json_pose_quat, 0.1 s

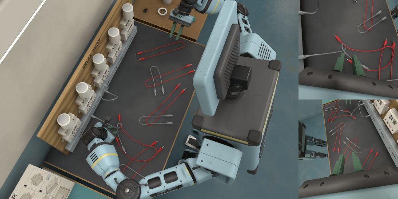R 400 -309 281, 4 62 -78, 100 -7 0, 24. L 512 227 96, -18 -48 -86, -93 38 -2, 24. Base. Camera 219 489 1446, 13 -34 -93, -92 -39 1
{"right": {"position": [0.400, -0.309, 0.281], "rotation": [0.227, -0.690, -0.643, -0.242], "gripper": 0.024}, "left": {"position": [0.512, 0.227, 0.096], "rotation": [0.214, 0.536, -0.802, 0.153], "gripper": 0.024}, "base": [0.000, 0.000, 0.000]}

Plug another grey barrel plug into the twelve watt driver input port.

{"right": {"position": [0.400, -0.309, 0.280], "rotation": [0.228, -0.690, -0.643, -0.242]}, "left": {"position": [0.498, 0.234, 0.089], "rotation": [0.230, 0.412, -0.874, 0.117]}}
